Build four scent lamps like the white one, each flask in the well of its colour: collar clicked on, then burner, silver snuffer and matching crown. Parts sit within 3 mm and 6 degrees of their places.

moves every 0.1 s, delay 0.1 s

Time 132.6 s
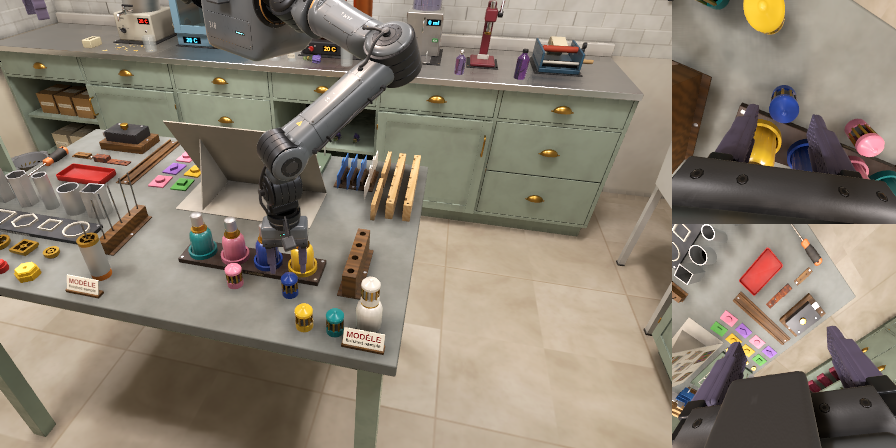C536 R288567597500600500431500573094e340489652 L473669437500600500400500499056e527559466

L500518500
L499524500e493510497
L499527500500500500480e491511496
L499520500
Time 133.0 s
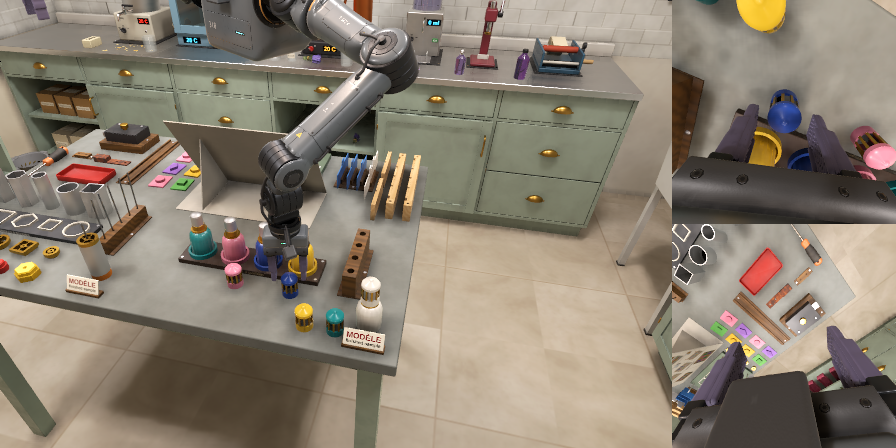C536 R288568597500600500431500573094e340489652 L473676438500600500400500499056e525563465

L500512501
L501505500
hold
hold
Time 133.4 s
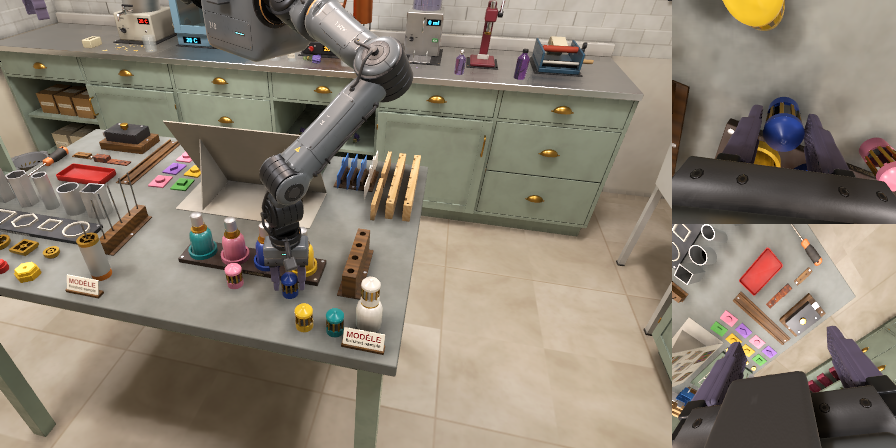C536 R288567597500600500431500573094e340489652 L473683437500600500400500499040e523566465

L500500500
hold
L500500500500500500497
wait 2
L500495500
L500488500
L500478499
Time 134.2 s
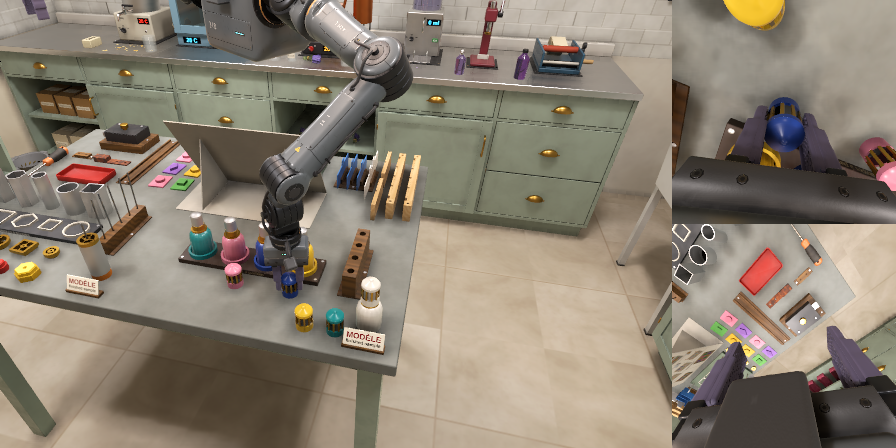C536 R288567597500600500431500573094e340489652 L473682438500600500400500499038e523565465

L500467500
L500455500
L500447501
L495445507500502500500
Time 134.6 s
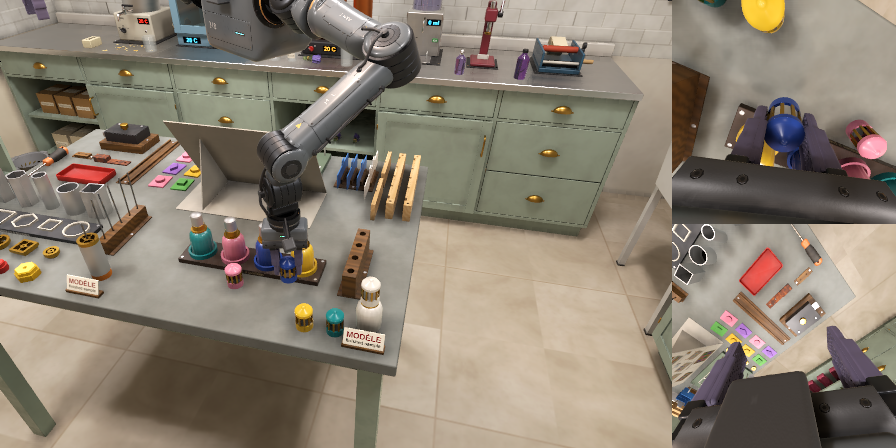C536 R288567597500600500431500573094e340489652 L473667438500600500400500499038e528558466

L489447516501505500500
L483456528501508500500
L477466537500511500500
L475480540500513500500
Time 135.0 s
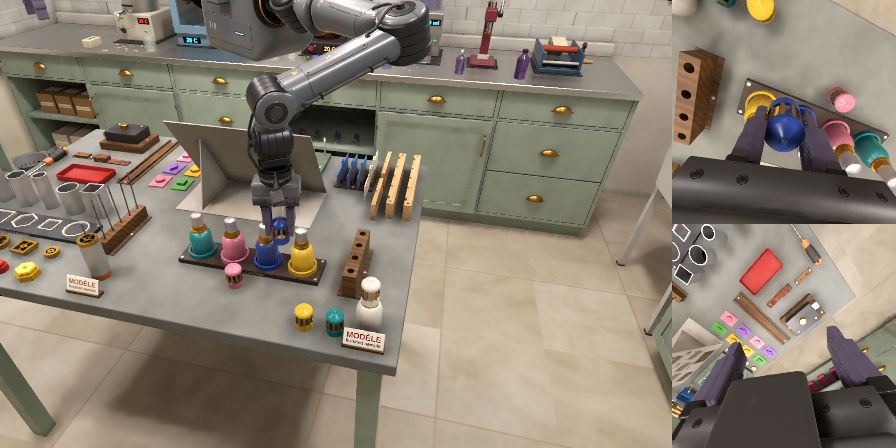C536 R288568597500600500431500573094e340489652 L468644445500600500400500507038e532550469

L476492537501512500500
L483503527501508500500
L490510516501505500500
L495508508
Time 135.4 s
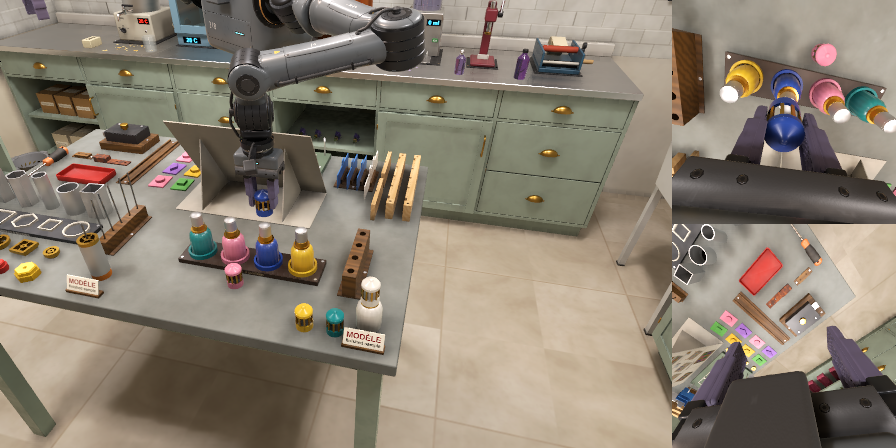C536 R288567597500600500431500573094e340489652 L459640460500600500403500523038e529553467

hold
L500500500500500500500
hold
hold
L500504500
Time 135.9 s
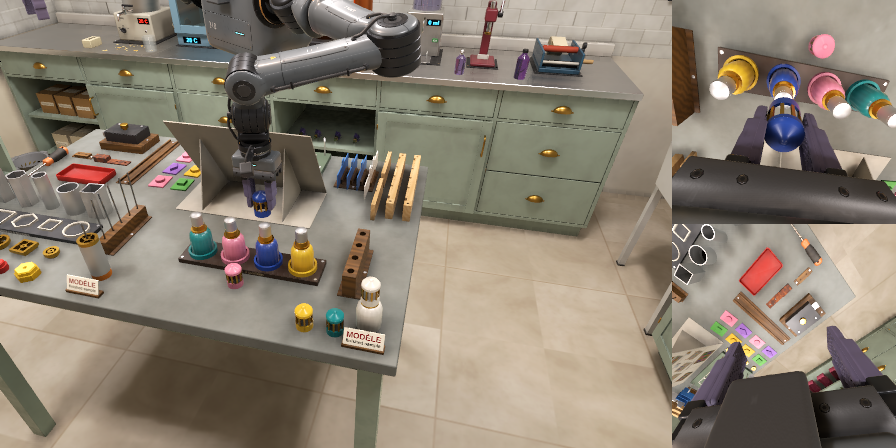C536 R288567597500600500431500573094e340489652 L458642462500600500403500525038e527555466

L500510500
L500519501
L500526501
L500529500
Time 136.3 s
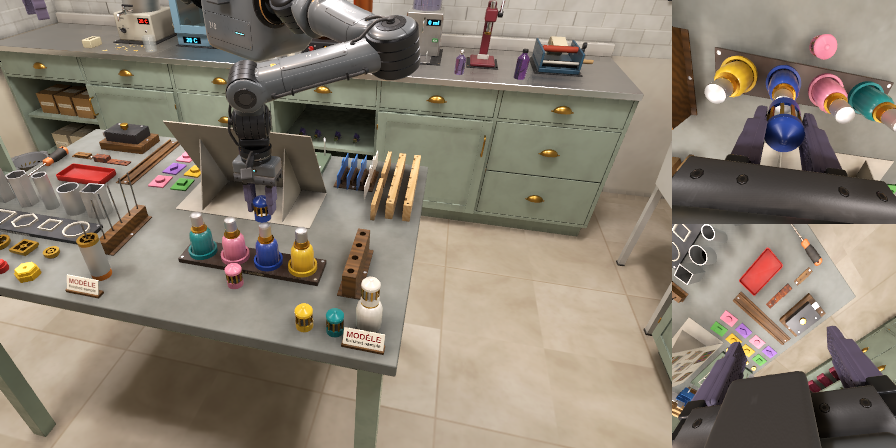C536 R288567597500600500431500573094e340489652 L458647462500600500403500525038e527556465

L500529500
L501521500
L500512500499500500514
L500507500
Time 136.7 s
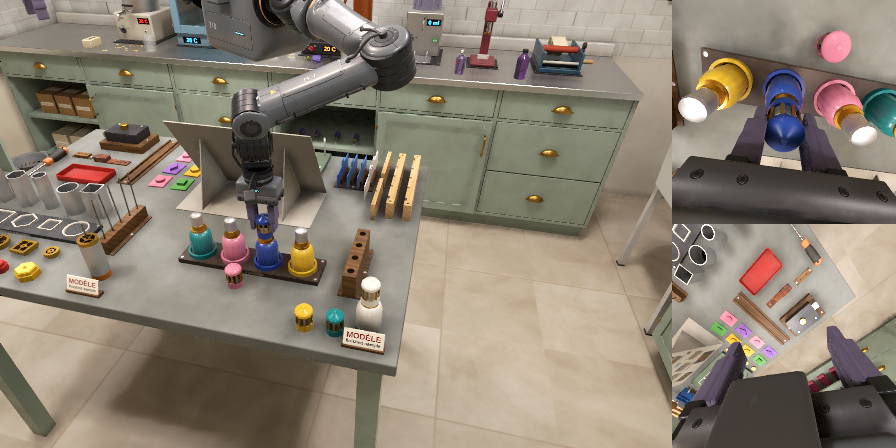C536 R288567597500600500431500573094e340489652 L458658462500600500403500525038e525561465

L500504500
hold
hold
hold
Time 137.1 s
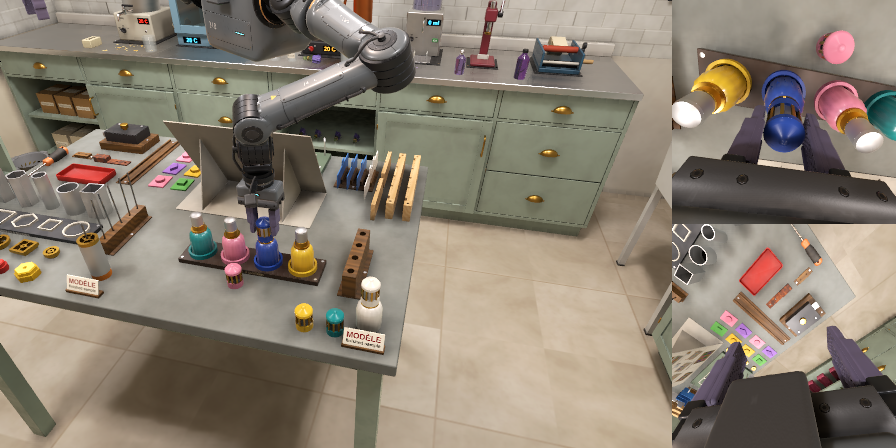C536 R288567597500600500431500573094e340489652 L458660462500600500403500525049e525562465

hold
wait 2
L500493500
L500484499
L499472499
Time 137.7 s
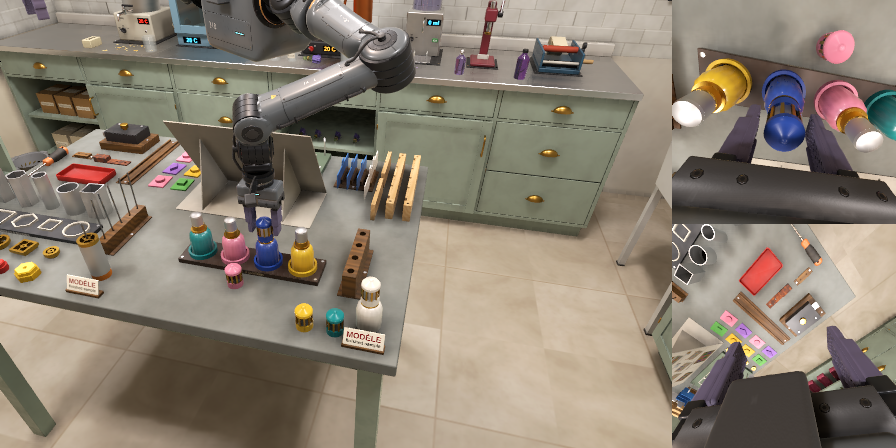C536 R288567597500600500431500573094e340489652 L458659462500600500403500525052e525561465

L498464499500498500504
L491467492500492500500
L483477484501486500500
L472493476501478500500e474512486
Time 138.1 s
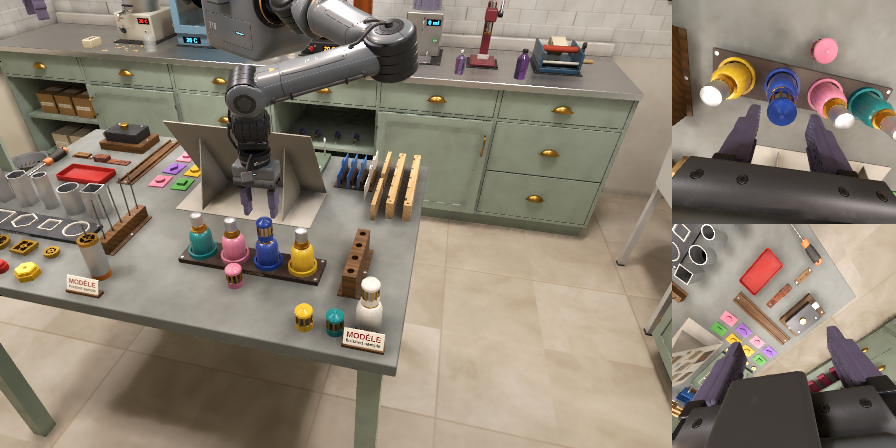C536 R288568597500600500431500573094e340489652 L456646460500600499402500519052e526557465

L466509471500473499500e464513482
L468525473500476500500e463511484
L476538480500481500500e470511489
L487546488499488500500e478513494
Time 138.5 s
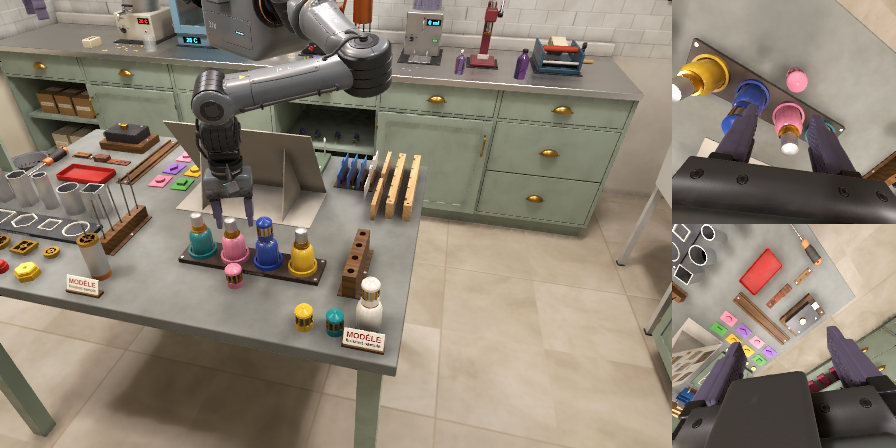C536 R288567597500600500431500573094e340489652 L442648449500600500401500484056e512562458

L495546495
L501535500500499500500
L501521501
L500510500
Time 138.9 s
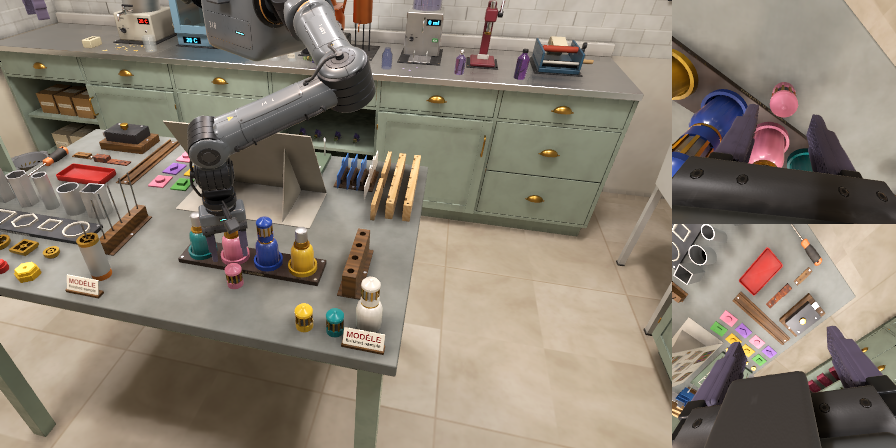C536 R288567597500600500431500573094e340489652 L439667446500600501404500473056e505568457

hold
hold
L501500500
hold
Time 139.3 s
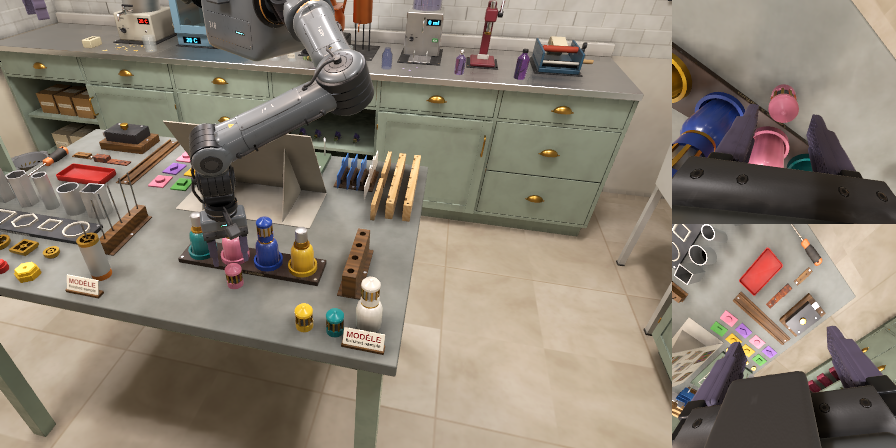C536 R288567597500600500431500573094e340489652 L439669446500600500404500473056e504569457

hold
L500509500
L500518500
L500525501
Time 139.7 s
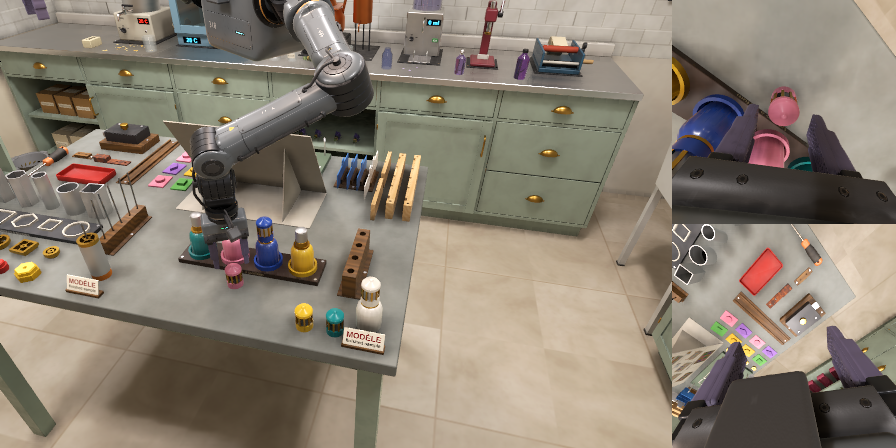C536 R288567597500600500431500573094e340489652 L439672446500600500404500473056e504570457

L500527500499500500480
L500521500
L500512500
L500505499
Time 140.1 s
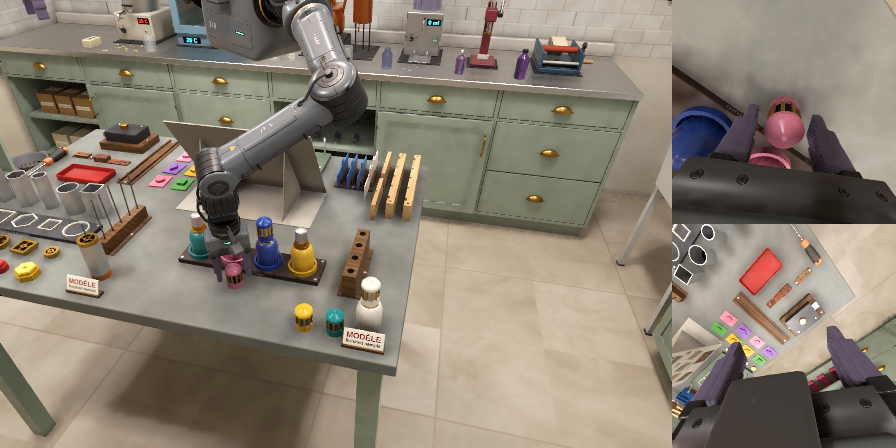C536 R288567597500600500431500573094e340489652 L439682446500600500404500473054e501575457

hold
L500500500
hold
L500500500500500500497
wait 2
L500495500
L500488500
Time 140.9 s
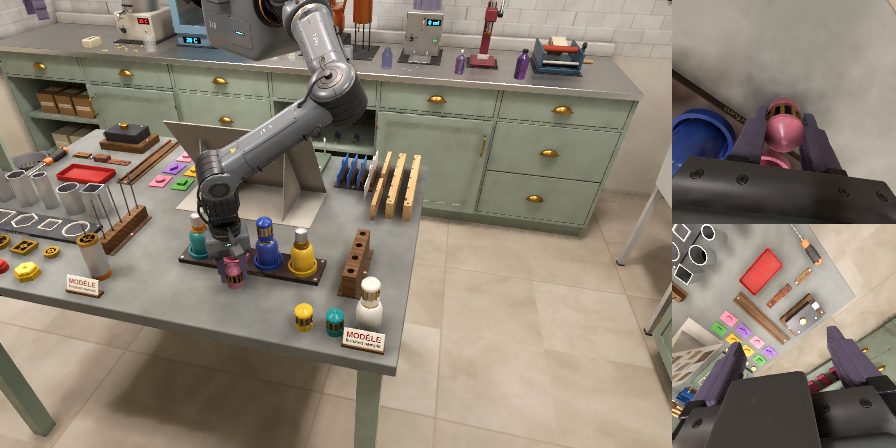C536 R288567597500600500431500573094e340489652 L439683446500600500404500473038e501575458

L500477500
L500467500501500500500
L500456499
L500447500
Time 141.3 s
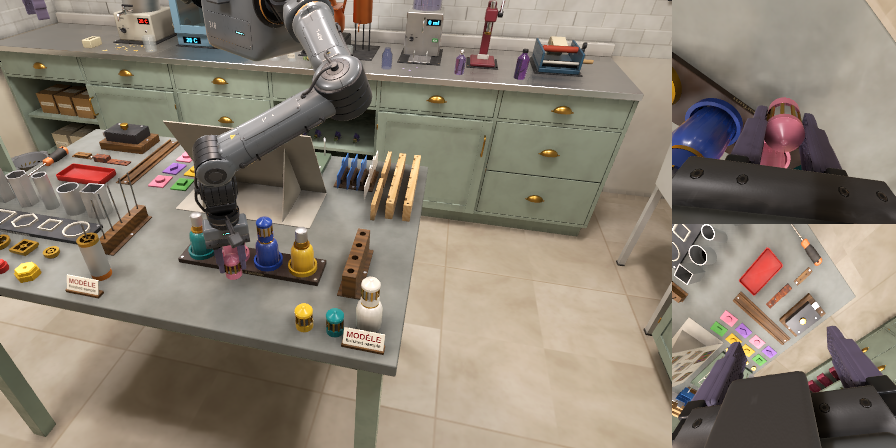C536 R288567597500600500431500573094e340489652 L439673446500600500404500473038e504571457

L500445501500501500500
L499447504500502500500e506473497
L498455515500505500500e504472497
L496465526500509500500e499477497
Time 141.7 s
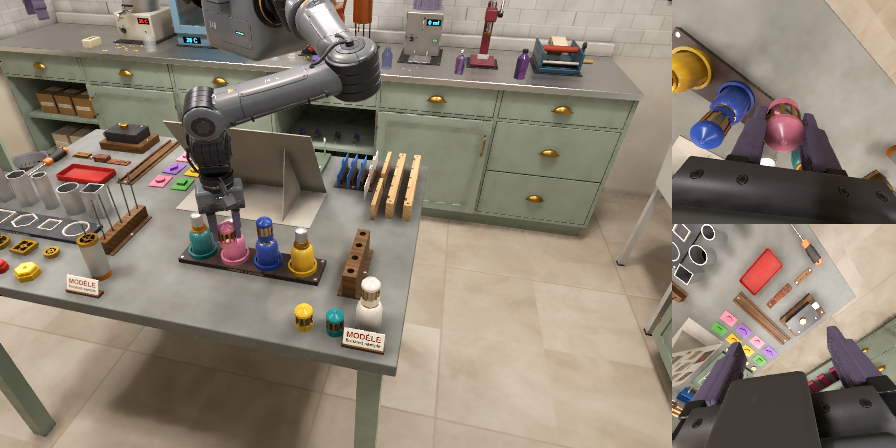C536 R288568597500600500431500573094e340489652 L439649447500600500403500474038e508561456

L495480537501513499500e494483496
L494492541501515499500e490487495
L495503534501512500500e490492496
L497509521500507500500e492496497
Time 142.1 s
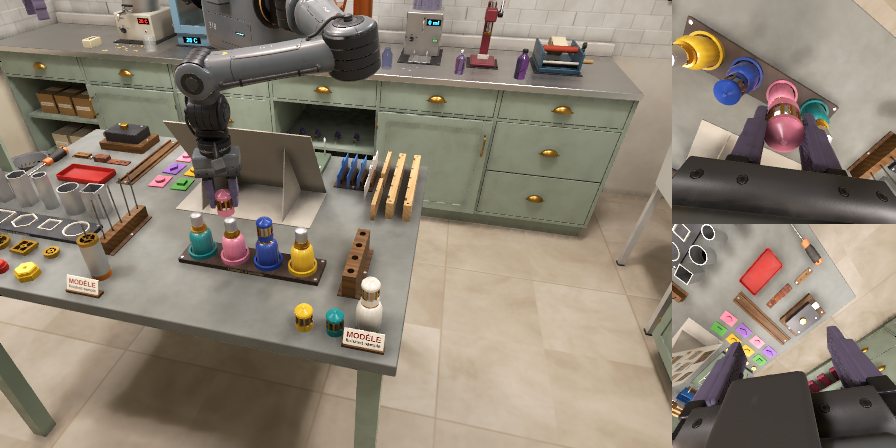C536 R288568597500600500431500573094e340489652 L437639461500600500400500492038e507553455

L499508510500503500500e494497498
Le500501500
hold
hold
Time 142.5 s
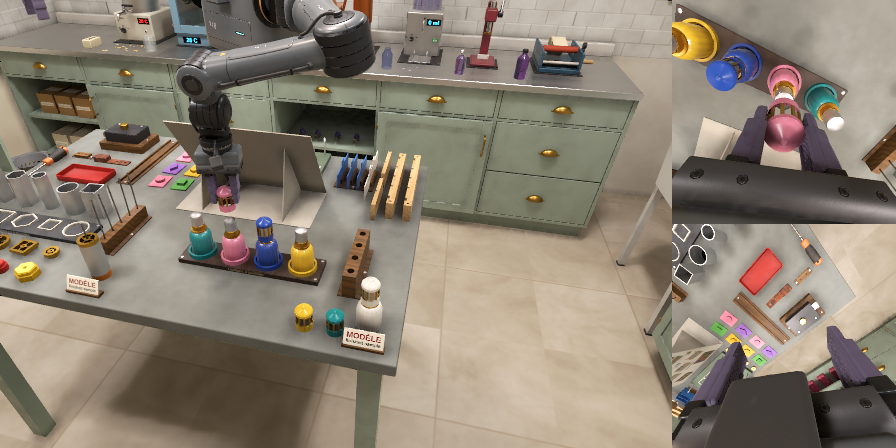C536 R288568597500600500431500573094e340489652 L436642467500600500400500499038e504552454

L500504499
L500510500
L500519501
L499527500
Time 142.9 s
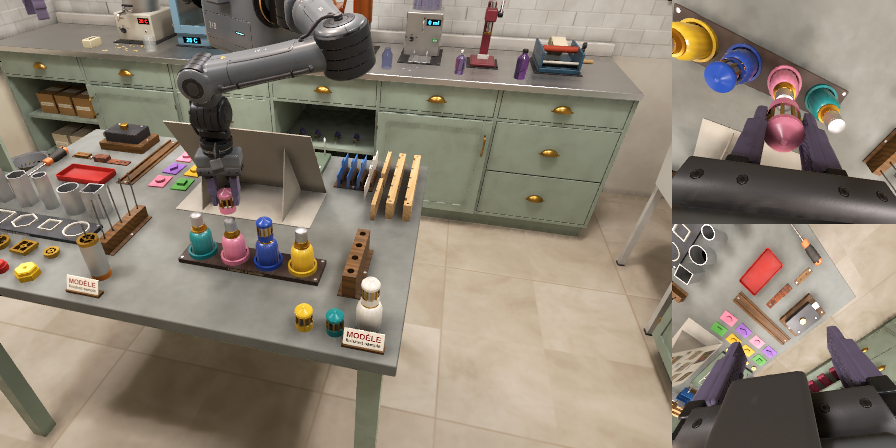C536 R288567597500600500431500573094e340489652 L436644467500600500400500499038e504553454

L499529500
L500528500
L501521500
L500513500499500500514
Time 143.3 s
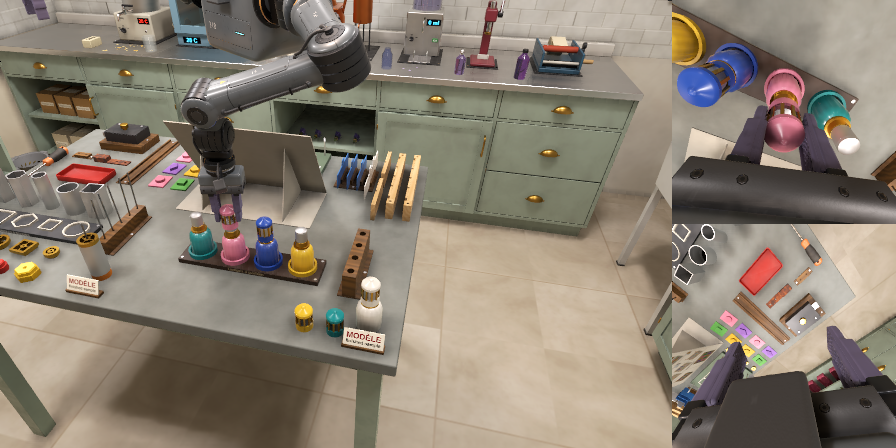C536 R288567597500600500431500573094e340489652 L436656467500600500400500499038e501558454

L500507500
L500504500
hold
hold
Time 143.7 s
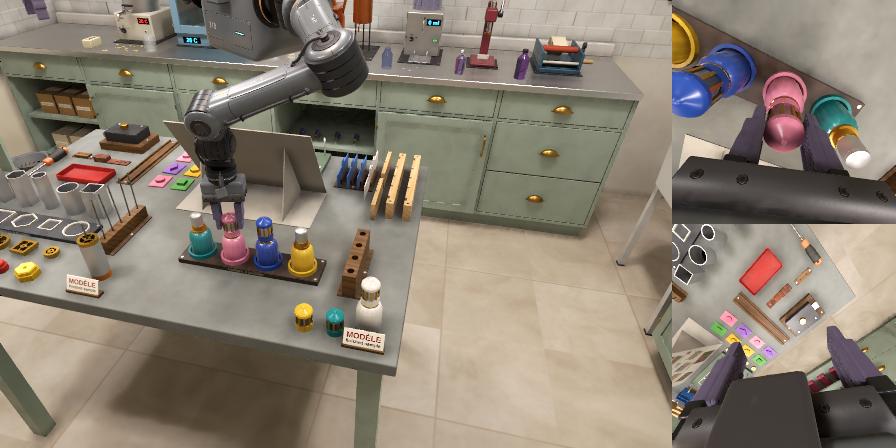C536 R288567597500600500431500573094e340489652 L436660467500600499400500499048e500559454

hold
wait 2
L500492500e501492499
L500483500e503491500
L500471498e508487500
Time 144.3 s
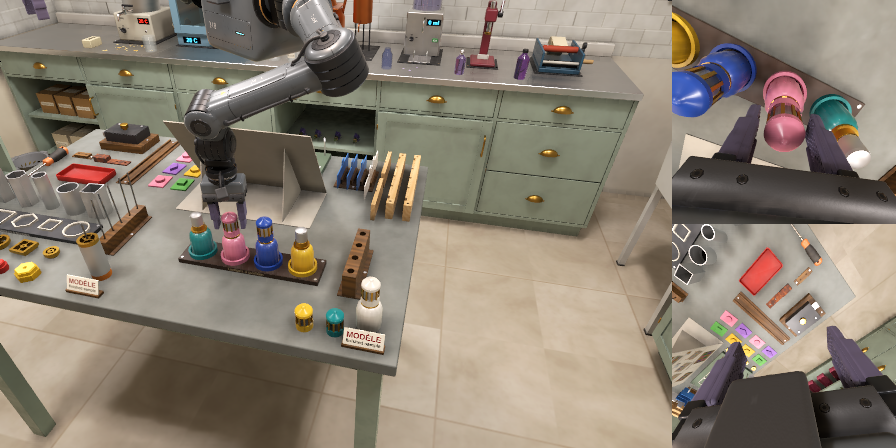C536 R288567597500600500431500573094e340489652 L436659468500600499400500499052e500558453

L503463497501498500504
L510466488500493500500
L517477479500488500500
L527489469501480500500
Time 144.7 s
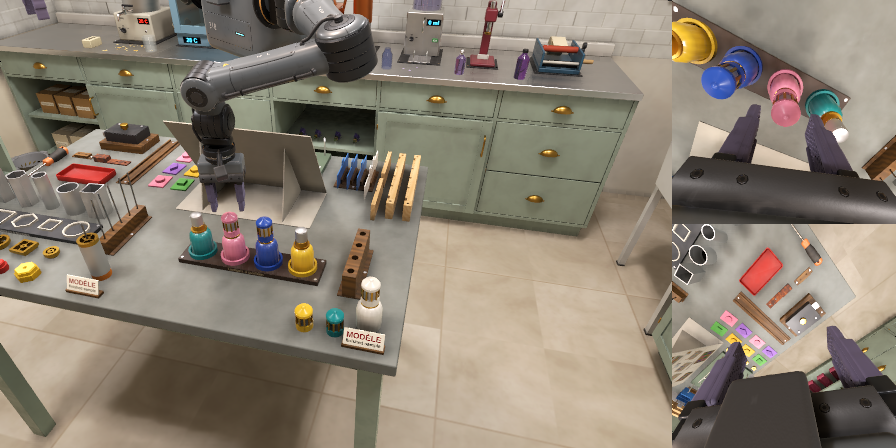C536 R288567597500600500431500573094e340489652 L438645465500600499400500494052e506553455

L535497459500473500500
L538500455500469500500
L538502454500466500500
L539509453500465500500
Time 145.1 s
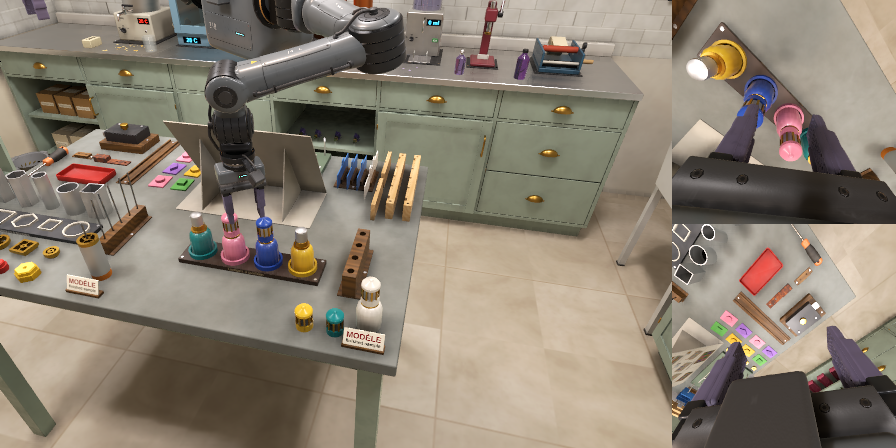C536 R288567597500600500431500573094e340489652 L452642448499600500410499457056e521551461

L538517454500466500500
L535528459500470499500
L532537462500473499500
L529542465500476500500
